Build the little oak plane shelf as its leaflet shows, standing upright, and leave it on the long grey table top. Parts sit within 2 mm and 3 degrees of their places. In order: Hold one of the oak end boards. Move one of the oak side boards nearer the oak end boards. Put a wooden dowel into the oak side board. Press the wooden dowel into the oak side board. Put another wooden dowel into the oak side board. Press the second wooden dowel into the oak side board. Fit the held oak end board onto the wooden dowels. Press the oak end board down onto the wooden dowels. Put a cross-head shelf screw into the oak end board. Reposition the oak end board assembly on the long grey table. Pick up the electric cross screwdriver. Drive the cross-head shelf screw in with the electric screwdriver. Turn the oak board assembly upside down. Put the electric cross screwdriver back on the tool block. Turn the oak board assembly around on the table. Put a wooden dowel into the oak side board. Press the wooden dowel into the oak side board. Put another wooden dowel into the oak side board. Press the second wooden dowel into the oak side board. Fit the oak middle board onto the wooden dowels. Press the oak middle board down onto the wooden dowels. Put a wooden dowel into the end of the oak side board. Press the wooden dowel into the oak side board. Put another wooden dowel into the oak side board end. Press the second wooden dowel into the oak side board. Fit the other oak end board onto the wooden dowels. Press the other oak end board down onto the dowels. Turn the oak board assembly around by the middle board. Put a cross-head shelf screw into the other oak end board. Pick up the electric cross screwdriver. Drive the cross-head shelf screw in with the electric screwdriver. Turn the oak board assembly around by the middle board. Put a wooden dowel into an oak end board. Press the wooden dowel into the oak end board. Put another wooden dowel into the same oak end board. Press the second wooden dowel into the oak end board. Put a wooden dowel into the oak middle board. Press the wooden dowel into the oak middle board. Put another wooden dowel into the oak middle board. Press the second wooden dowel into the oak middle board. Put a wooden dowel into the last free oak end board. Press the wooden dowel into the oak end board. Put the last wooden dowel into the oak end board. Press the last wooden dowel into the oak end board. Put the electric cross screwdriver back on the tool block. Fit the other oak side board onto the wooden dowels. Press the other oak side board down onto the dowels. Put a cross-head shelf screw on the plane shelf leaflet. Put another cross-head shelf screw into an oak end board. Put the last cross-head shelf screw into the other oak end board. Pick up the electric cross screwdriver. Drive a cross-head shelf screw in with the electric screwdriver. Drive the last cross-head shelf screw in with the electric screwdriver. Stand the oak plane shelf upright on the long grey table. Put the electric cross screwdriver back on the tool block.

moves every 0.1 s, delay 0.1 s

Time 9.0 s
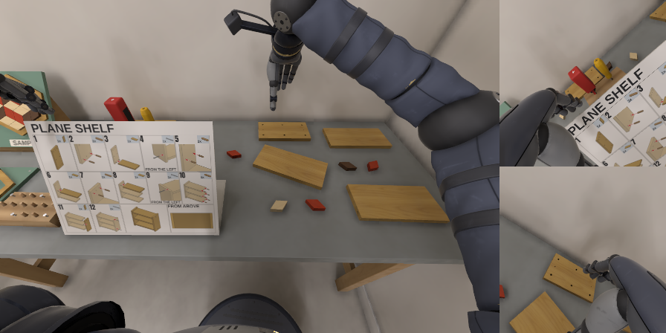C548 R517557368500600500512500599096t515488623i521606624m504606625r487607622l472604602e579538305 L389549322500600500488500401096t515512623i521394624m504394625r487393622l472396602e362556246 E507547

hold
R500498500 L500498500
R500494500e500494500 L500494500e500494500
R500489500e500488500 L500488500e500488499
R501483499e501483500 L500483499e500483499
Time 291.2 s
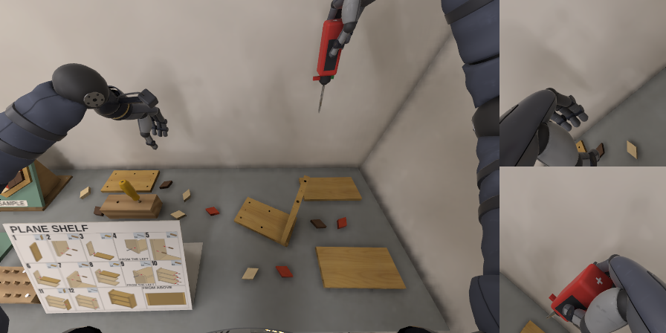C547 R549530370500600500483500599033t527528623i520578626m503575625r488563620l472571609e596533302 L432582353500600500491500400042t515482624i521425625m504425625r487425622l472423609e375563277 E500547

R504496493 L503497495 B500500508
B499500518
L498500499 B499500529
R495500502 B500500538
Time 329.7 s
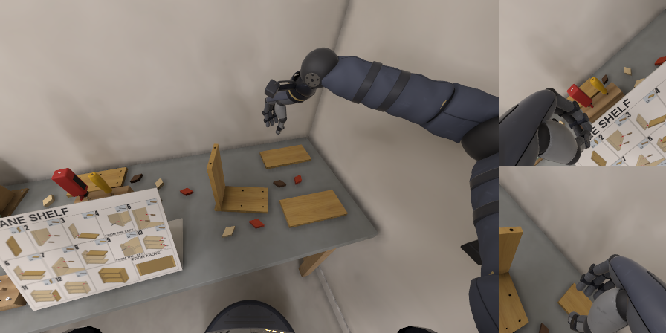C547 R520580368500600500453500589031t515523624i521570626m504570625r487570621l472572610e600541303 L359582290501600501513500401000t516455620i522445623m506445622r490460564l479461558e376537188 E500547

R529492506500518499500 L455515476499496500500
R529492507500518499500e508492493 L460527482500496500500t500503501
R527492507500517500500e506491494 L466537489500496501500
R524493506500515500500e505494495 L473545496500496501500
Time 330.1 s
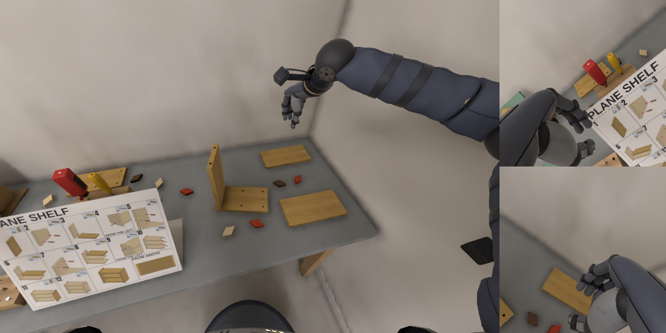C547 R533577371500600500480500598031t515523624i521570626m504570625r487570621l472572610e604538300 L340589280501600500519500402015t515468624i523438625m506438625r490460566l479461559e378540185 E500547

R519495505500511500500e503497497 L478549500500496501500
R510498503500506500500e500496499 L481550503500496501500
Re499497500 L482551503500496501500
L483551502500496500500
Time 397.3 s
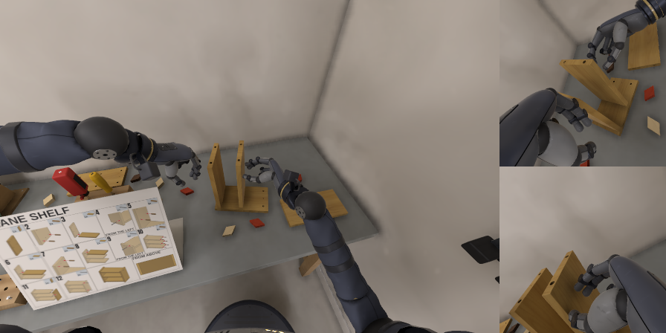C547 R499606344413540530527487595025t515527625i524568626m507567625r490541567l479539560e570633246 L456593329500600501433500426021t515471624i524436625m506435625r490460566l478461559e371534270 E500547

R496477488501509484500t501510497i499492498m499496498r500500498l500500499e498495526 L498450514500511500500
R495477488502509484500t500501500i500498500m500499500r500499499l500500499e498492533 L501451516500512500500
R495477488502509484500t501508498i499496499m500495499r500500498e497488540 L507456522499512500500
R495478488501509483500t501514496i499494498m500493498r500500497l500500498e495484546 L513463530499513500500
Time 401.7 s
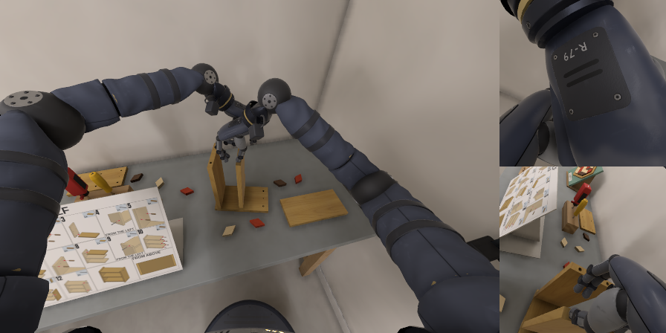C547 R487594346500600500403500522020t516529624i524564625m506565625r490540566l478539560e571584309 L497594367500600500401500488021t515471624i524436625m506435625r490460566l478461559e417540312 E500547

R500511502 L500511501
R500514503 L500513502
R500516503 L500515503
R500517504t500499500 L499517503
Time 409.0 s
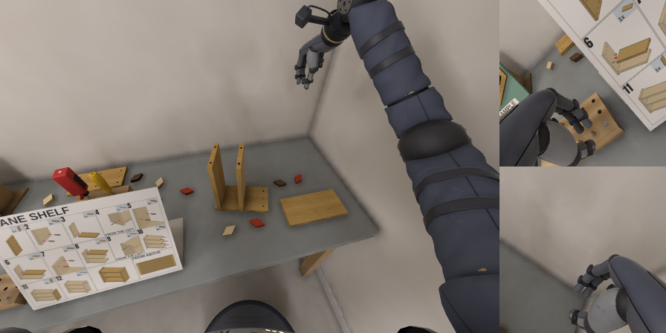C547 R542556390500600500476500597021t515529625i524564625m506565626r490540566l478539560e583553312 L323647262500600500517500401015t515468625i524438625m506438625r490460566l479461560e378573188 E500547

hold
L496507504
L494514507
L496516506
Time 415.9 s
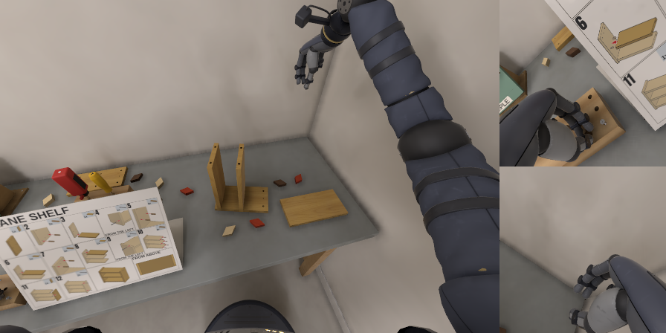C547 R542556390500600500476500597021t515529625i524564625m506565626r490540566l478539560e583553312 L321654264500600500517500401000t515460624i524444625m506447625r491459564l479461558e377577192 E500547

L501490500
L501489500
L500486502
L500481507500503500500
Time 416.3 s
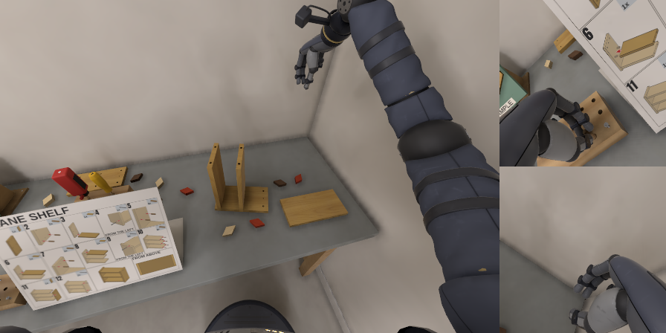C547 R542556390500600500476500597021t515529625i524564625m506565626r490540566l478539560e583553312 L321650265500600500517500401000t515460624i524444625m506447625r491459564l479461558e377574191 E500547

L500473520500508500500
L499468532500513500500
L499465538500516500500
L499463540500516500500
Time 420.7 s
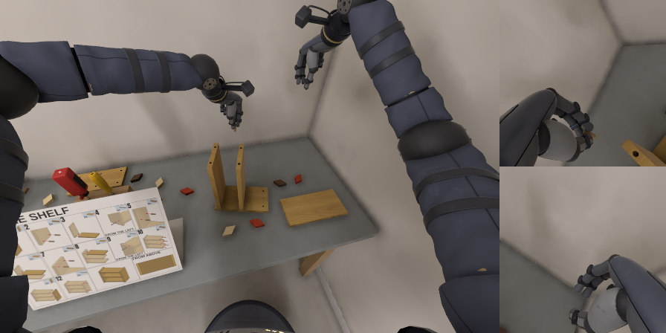C547 R542556390500600500476500597021t515529625i524564625m506565626r490540566l478539560e583553312 L489586379500600499464499407000t515460624i524444625m506447625r491459564l479461558e419522307 E500547

L540533507501486500500e544521515
L533541504501483500500
L526547498501482500500e536530510
L520549493501482500500e529535508
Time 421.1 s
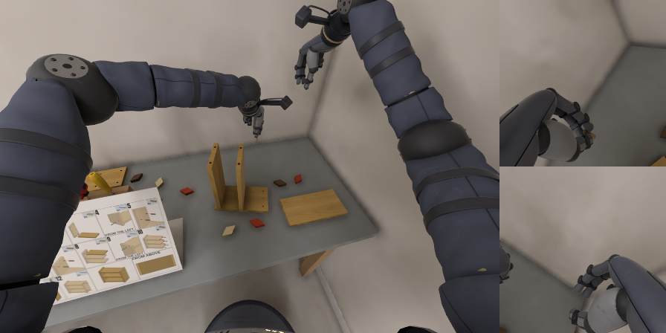C547 R542556390500600500476500597021t515529625i524564625m506565626r490540566l478539560e583553312 L508600382500600500484500401000t515460624i524444625m506447625r491459564l479461558e439530313 E500547

L514550487500483499500e523532505
L508550482500484500500e515536503
L504549478501486500500e506544503
L501548476501487500500e500550500
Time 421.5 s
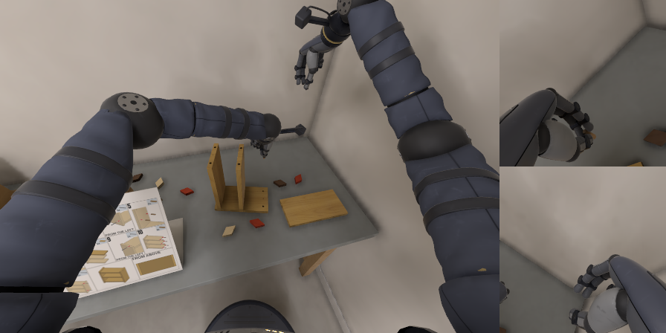C547 R542556390500600500476500597021t515529625i524564625m506565626r490540566l478539560e583553312 L514622377500600500510500401000t515460624i524444625m506447625r491459564l479461558e450545316 E500547

L500548475500487500500e503552497
L500548476500487500500e505552493
L501542481500490500500e504548490
L501535486500493500500e504540489
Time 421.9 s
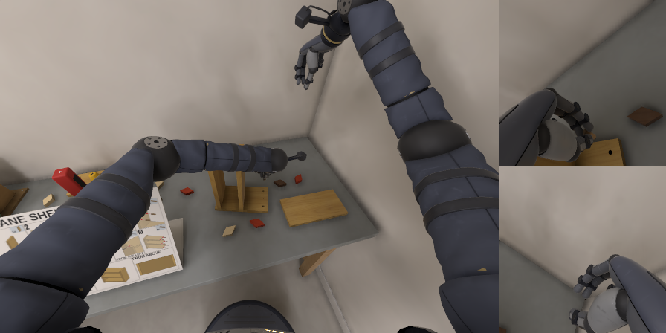C547 R542556390500600500476500597021t515529625i524564625m506565626r490540566l478539560e584553311 L515644366500600500530500405000t515460624i524444625m506447625r491459564l479461558e451568315 E500547

L500520493e503522493
L500506498e500508497
Le500500500
hold
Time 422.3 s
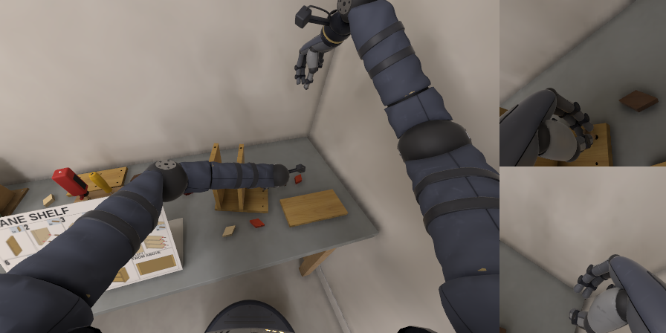C547 R542556390500600500476500597021t515529625i524564625m506565626r490540566l478539560e583553312 L515653363500600500536500407000t515460624i524444625m506447625r491459564l479461558e452579311 E500547

hold
L499503500
L498505501e498508497
hold
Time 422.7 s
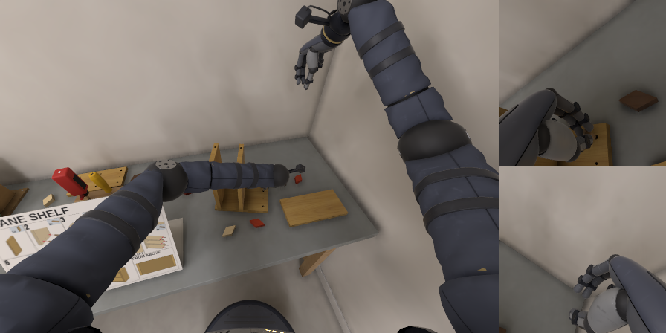C547 R542556390500600500476500597021t515529625i524564625m506565626r490540566l478539560e583553312 L515654363500600500536500407000t515460624i524444625m506447625r491459564l479461558e452579312 E500547

hold
L500500500
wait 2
L500501500
L500503500e499507497
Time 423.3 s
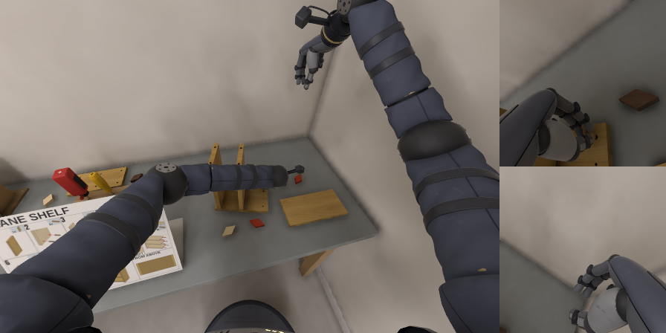C547 R542556390500600500476500597021t515529625i524564625m506565626r490540566l478539560e583553312 L514655363500600500536500407000t515460624i524444625m506447625r491459564l479461558e452581311 E500547

L500503499e499510496
L500503500e500508497
L501502500e500507497
L501501500e500507497
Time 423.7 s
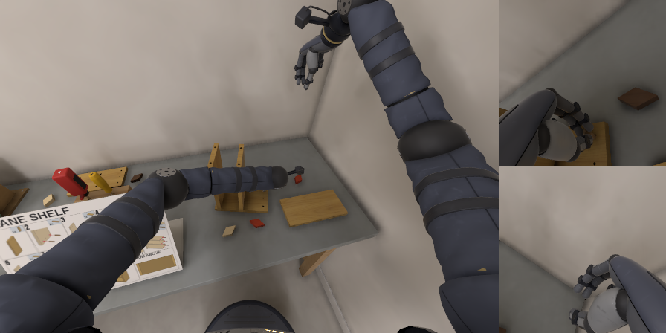C547 R542556390500600500476500597021t515529625i524564625m506565626r490540566l478539560e583553312 L515656363500600500536500407000t515460624i524444625m506447625r491459564l479461558e452584310 E500547

L501502500e499507496
L500502500e500507497
L500501500
hold
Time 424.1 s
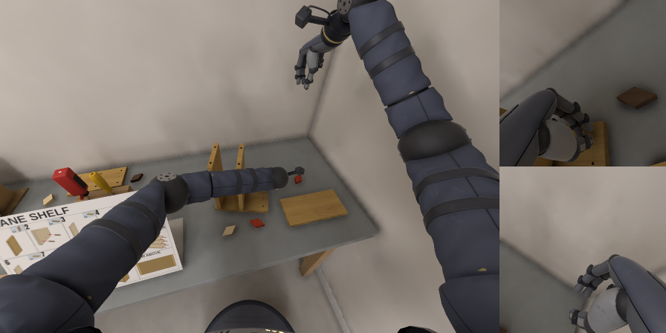C547 R542556390500600500476500597021t515529625i524564625m506565626r490540566l478539560e584553312 L515656363500600500536500407000t515460624i523444625m506447625r491459564l479461558e452587309 E500547

hold
Lt501499500
Lt501500500i500499500
Lt500502500i500498500m500498500
Lt500503500i500497500m500497500
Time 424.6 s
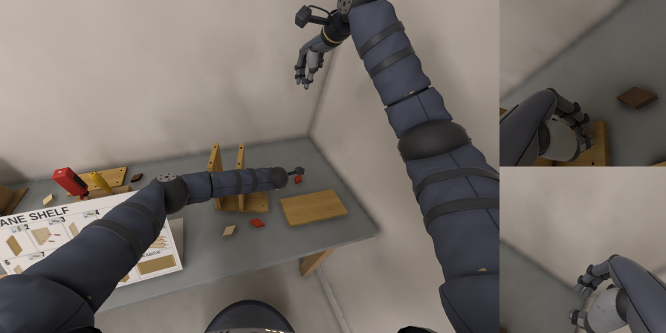C547 R542556390500600500476500597021t515529625i524564625m506565626r490540566l478539560e583553312 L515657363500600500536500407001t515461624i523444625m506447625r491459564l479461558e452587308 E500547

Lt500504500i500496500m500495500
Lt500505500i500496500m500493500
Lt500505500r500500501l500500501
L500500500m500496501
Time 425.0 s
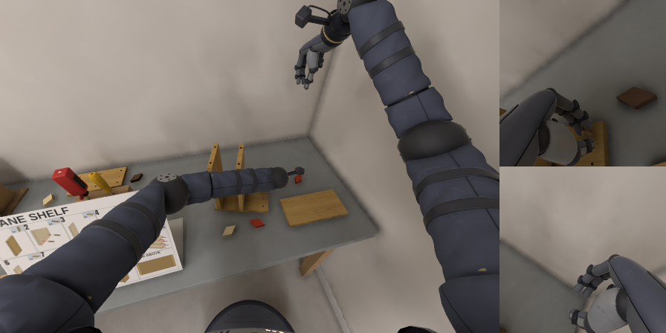C547 R542556390500600500476500597021t515529625i524564625m506565626r490540566l478539560e583553312 L515657363500600500536500407011t515466624i523439625m506440624r491459564l479461558e452587308 E500547

Ll500500501
Lr499500501l500500501
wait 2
L500491500e496501499
L499483502e494502499
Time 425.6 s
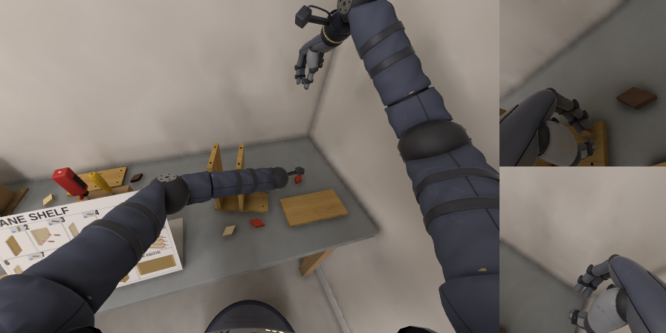C547 R542556390500600500476500597021t515529625i524564625m506565626r490540566l478539560e583553312 L515656363500600500536500407015t515468624i523438625m506438625r490459566l479461559e452587308 E500547

L496487507
L495497512
L496504510
L499507504
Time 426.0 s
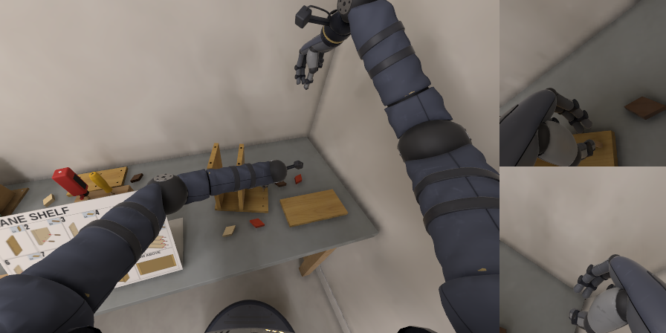C547 R542556390500600500476500597021t515529625i524564625m506565626r490540566l478539560e583553312 L513653367500600500536500407015t515468624i523438625m506438625r490459566l479461559e451587308 E500547

L500509501
L500511501
L499513501t502500500
L499515501
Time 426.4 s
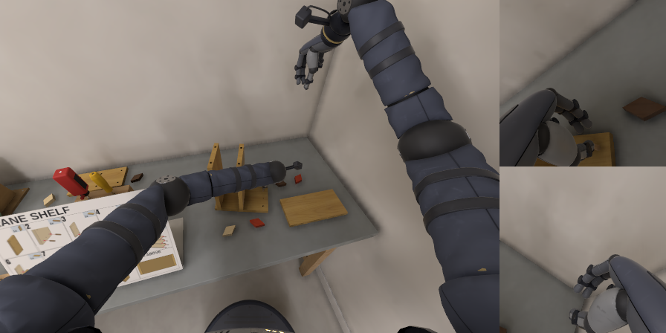C547 R542556391500600501476499597021t515529625i524564625m506565626r490540566l478539560e583553312 L514655368500600500535500406015t513468624i523438625m506438625r490459566l479461559e452588309 E500547

L498514501t503500501
Lt504500501
hold
Lt505501501
Lt506501501
Lt506501502
L498509501t507501502
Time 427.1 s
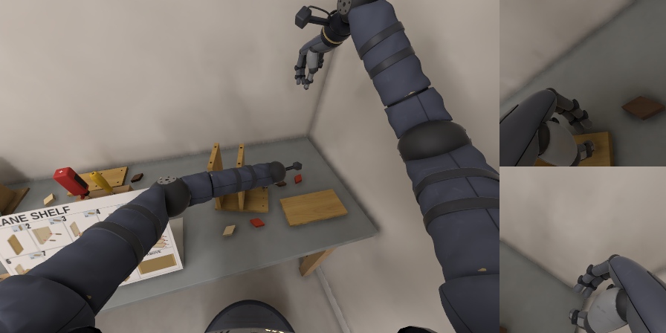C547 R542556391500600501476499597021t515529625i524564625m506565626r490540566l478539560e584553313 L514655368500600500535500406015t513468624i523438625m506438625r490459566l479461559e453589309 E500547

L498495500
L499478500500501500500
L501459502501504500500t501500500e488480510
L501447503501507500500t497499499e487473512
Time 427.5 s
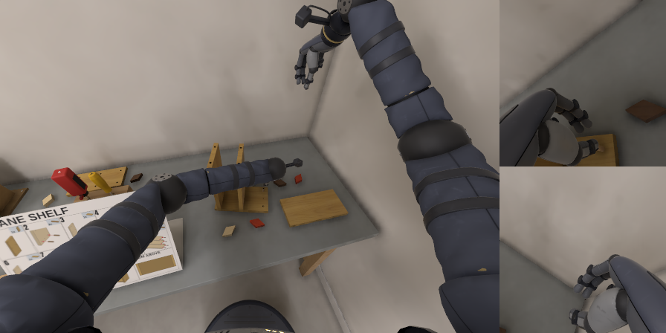C547 R542556390500600500476500597021t515529625i524564625m506565626r490540566l478539560e583553311 L513649367500600499534499406016t519469626i523438625m506438625r490459566l479461559e450587308 E500547

L501444503500508500500t496499499e488472511
L500445504500509500500t497500499e489472510
L498446505500509500500
L495447504499509500500
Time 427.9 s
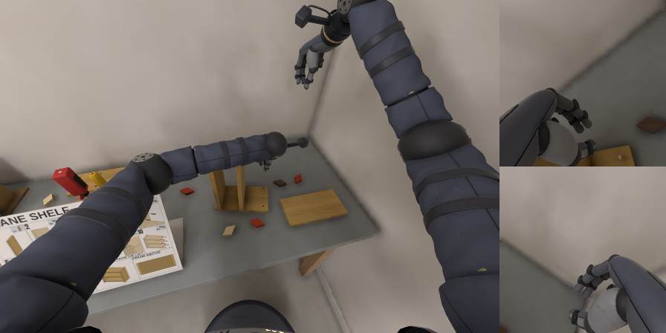C547 R542556390500600500476500597021t515529625i524564625m506565626r490540566l478539560e583553312 L514624370500600501522501402015t516468624i523438625m506438625r490459566l479461559e445575313 E500547

L491447502499509501500
L487447501500509500500e481472504
L481449500500508500500
L473453499500507500500
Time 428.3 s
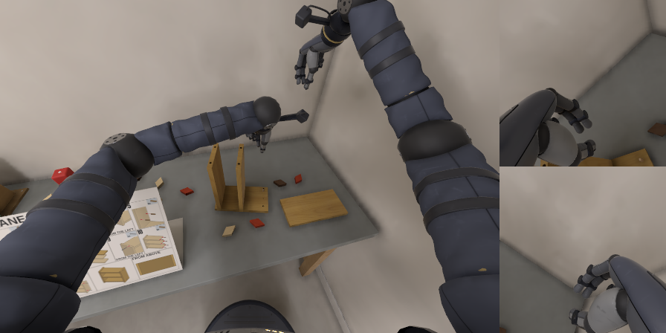C547 R542556390500600500476500597021t515529625i524564625m506565626r490540566l478539560e583553312 L509601370500600500508500400015t515469624i523438625m506438625r490459566l479461559e437563316 E500547

L464463498500506500500
L455473497500504500500
L449484495499502500500e454495487
L446492494499501500500e452497483
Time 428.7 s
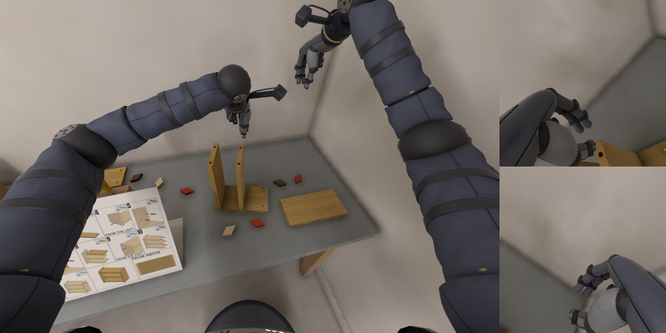C547 R542556390500600500476500597021t515529625i524564625m506565626r490540566l478539560e583553312 L492586369500600501501501400015t515469624i523438625m506438625r490459566l479461559e422557313 E500547

L446497494e454501480
L446498495e457501478
L446498494
L446499492
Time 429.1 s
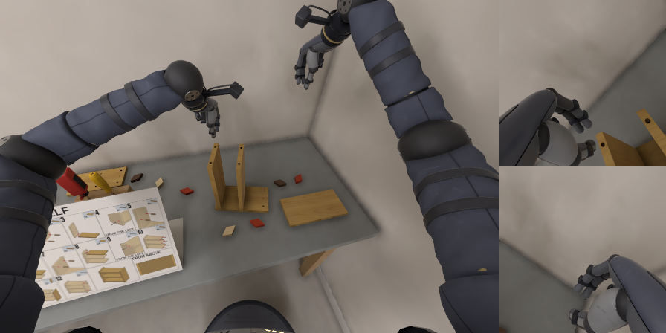C547 R542556390500600500476500597021t515529625i524564625m506565626r490540566l478539560e583553312 L468584367500600500500500400015t515469624i523438625m506438625r490459566l479461559e401556305 E500547

L447500489
L447501487
L447502486
L448503484e467498460
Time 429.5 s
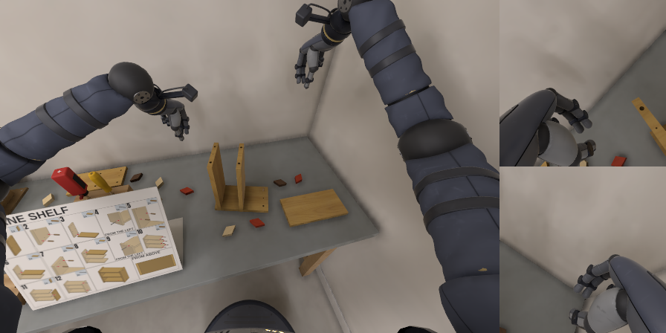C547 R542555390500600500476500597021t515529625i524564625m506565626r490540566l478539560e583553312 L444584362500600500500500400015t515469624i523438625m506438625r490459566l479461559e384557291 E500547

L448503483e470497458
L449504483e474497458
L449504483e477496457
L448504483
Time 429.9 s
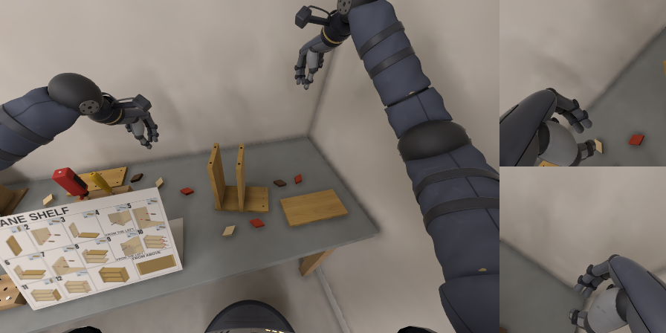C547 R542556390500600500476500597021t515529625i524564625m506565626r490540566l478539560e584553312 L421586354500600500500500400015t515469624i523438625m506438625r490459566l479461559e371557273 E500547

L448504483
L448504483
L449503483
L449503483
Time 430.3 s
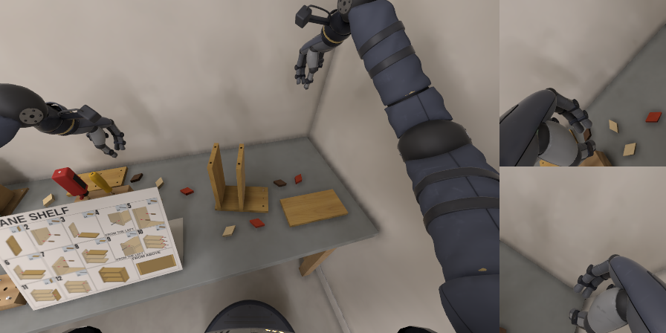C547 R542556390500600500476500597021t515529625i524564625m506565626r490540566l478539560e584553312 L398588347500600500500500400015t515469624i523438625m506438625r490459566l479461559e363555254 E500547

L448504483
L448504483
L449504482
L449504482
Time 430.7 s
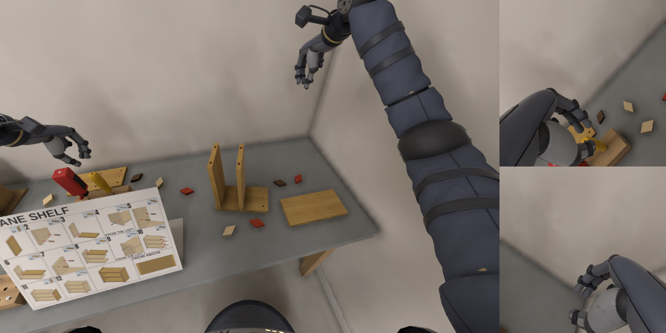C547 R542556390500600500476500597021t515529625i524564625m506565626r490540566l478539560e583553312 L375589339500600500500500400015t515469624i523438625m506438625r490459566l479461559e361551239 E500547

L448504483
L448504483
L449504483
L449503483
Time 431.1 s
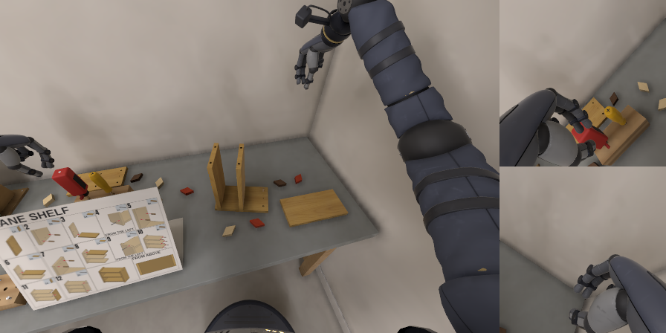C547 R542556390500600500476500597021t515529625i524564625m506565626r490540566l478539560e583553312 L352591331500600500500500400015t515469624i523438625m506438625r490459566l479461559e361548230 E500547

L449504483
L449507481
L454513476500499500500
L460519471e500502492
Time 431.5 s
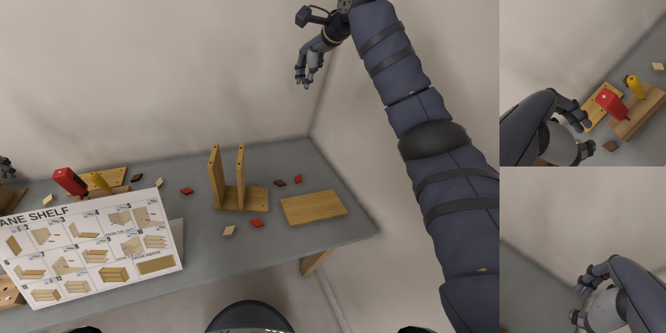C547 R542556390500600500476500597021t515529625i524564625m506565626r490540566l478539560e583553312 L329594323500600500500500400015t515469624i523438625m506438625r490459566l479461559e361548228 E500547

L470527467500498501500
L480533464500497501500
L488537462500496500500
L494538462500496500500
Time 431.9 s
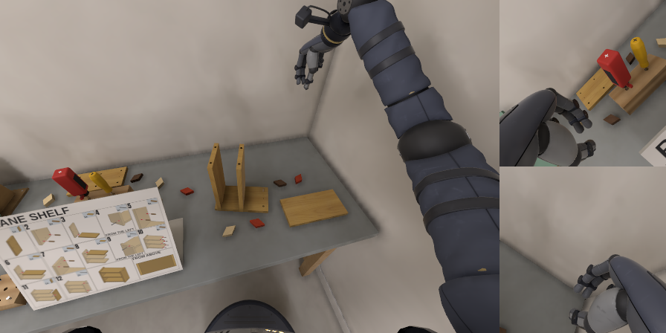C547 R542556390500600500476500597021t515529625i524564625m506565626r490540566l478539560e584553312 L317607308500600500504500400015t515469624i523438625m506438625r490459566l479461559e362548223 E500547

L495539462500496500500
L495539463500496500500
L495539463500496500500
L495539463500496500500
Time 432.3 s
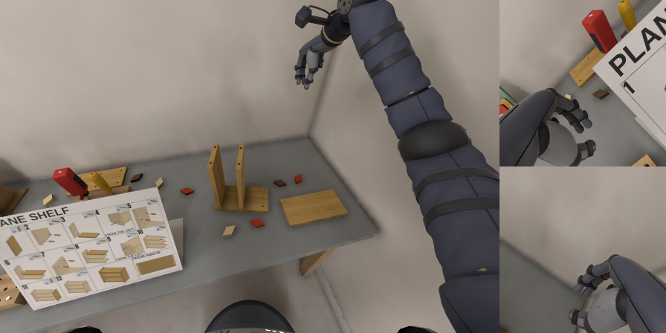C547 R542556390500600500476500597021t515529625i524564625m506565626r490540566l478539560e583553312 L315624292500600500510500401015t515469624i523438625m506438625r490459566l479461559e363547214 E500547

L494539462500497500500
L494538463500497500500
L495533468500497501500e506523486
L496527474500497501500e506525485
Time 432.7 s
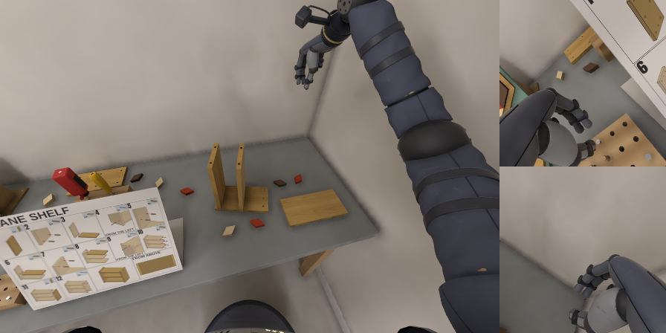C547 R542556390500600500476500597021t515529625i524564625m506565626r490540566l478539560e584553312 L312641275500600500515500401015t515469624i523438625m506438625r490459566l479461559e365552208 E500547

L499516485e504514492
Le501503498
L501499500499500500500
hold
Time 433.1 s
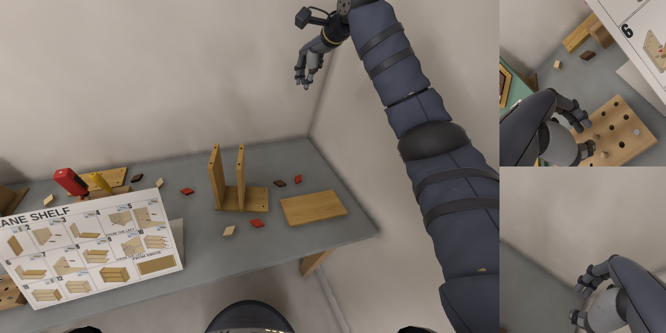C547 R542556390500600500476500597021t515529625i524564625m506565626r490540566l478539560e584554312 L312648270500600501517501401015t515469624i523438625m506438625r490459566l479461559e367559204 E500547

hold
L499506500e501508500
L499513500e502516500
L500515500e502519500
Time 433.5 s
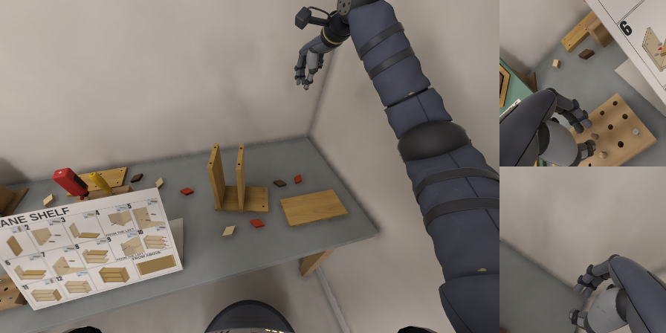C547 R542556390500600500476500597021t515529625i524564625m506565626r490540566l478539560e584553312 L312649270500600500517500401015t515469624i523438625m506438625r490459566l479461559e367560205 E500547

L500514500e502516501
L500508501e501511501
Le501503500
hold
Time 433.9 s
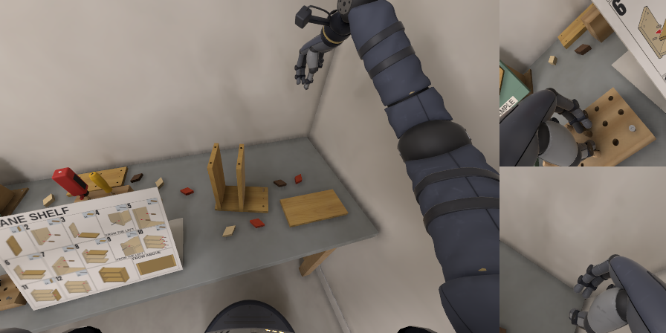C547 R542556390500600500476500597021t515529625i524564625m506565626r490540566l478539560e584553312 L312654270500600500517500402015t515469624i523438625m506438625r490459566l479461559e368566205 E500547

hold
L500500500
Lt500496500i500503500m500504500
Lt500495500i500504500m500505500
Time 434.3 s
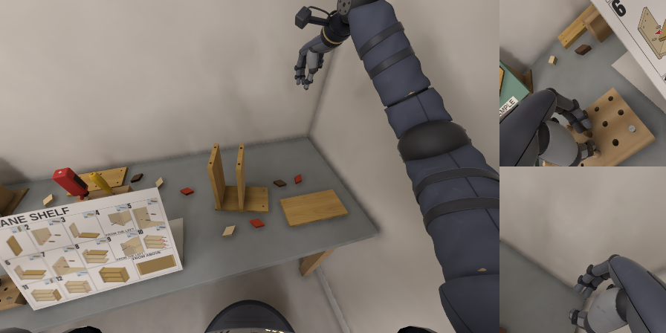C547 R542556390500600500476500597021t515529625i524564625m506565626r490540566l478539560e584553312 L312654270500600500517500402015t515469624i523439625m506438625r490459566l479461559e367567205 E500547

Li500504500m500505500
Lt500496500i500504500m500505500
Lt500496500i500504500m500505500
Lt500496500i500504500m500505500
